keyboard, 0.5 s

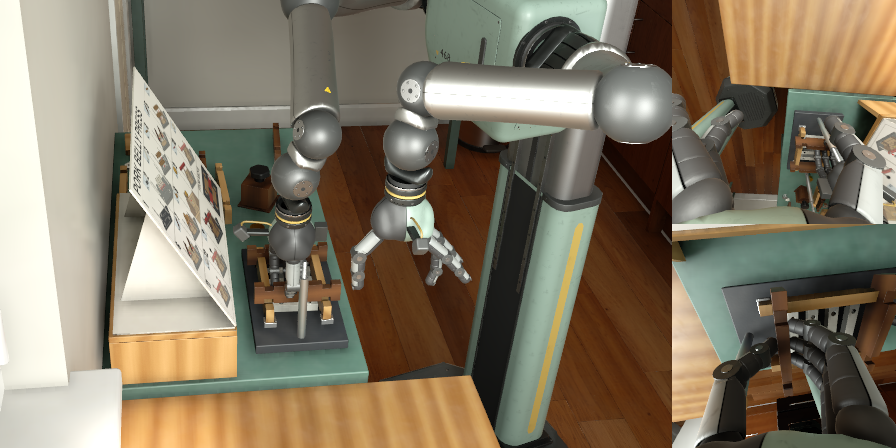R -22 985 1308, -2 99 11, -15 -12 98, 9, tips 0 -14 145, 23 12 147, 0 12 147, -23 12 147. L 142 855 1163, 0 100 0, -99 0 -17, 96, tips 0 58 145, 23 -102 129, 0 -56 147, -23 -102 129. Base. Camera 1078, 3 55 84, 100 -6 0

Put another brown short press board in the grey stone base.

R> f10 x9
